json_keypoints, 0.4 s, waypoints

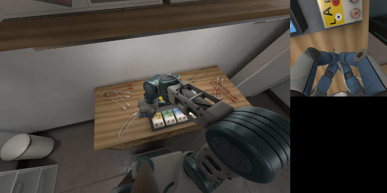R -5 429 128, -17 -8 -98, -80 -57 18, 5, tips 0 -12 155, 11 0 158, 0 13 157, -12 0 158. Base. Head 78 60. Camera -46 228 699, 10 49 -87, 98 -21 0
{"arm": {"points": [15.6, 438.2, 245.5, 5.5, 436.3, 125.3, -14.8, 421.8, 129.9], "thumb": [0.0, -11.8, 155.5], "index": [11.1, 0.0, 157.6], "middle": [0.0, 12.5, 156.7], "ring": [-11.5, 0.0, 157.9]}, "base": [0.0, 0.0, 0.000], "head": [1.363, 1.048]}

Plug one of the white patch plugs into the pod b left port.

{"arm": {"points": [159.4, 442.8, 237.7, 112.9, 422.9, 128.4, 98.4, 413.1, 138.2], "thumb": [0.0, 15.7, 135.4], "index": [-32.7, 0.0, 118.9], "middle": [0.0, -29.6, 120.7], "ring": [32.7, 0.0, 118.3]}, "base": [-0.1, 0.0, 0.000]}
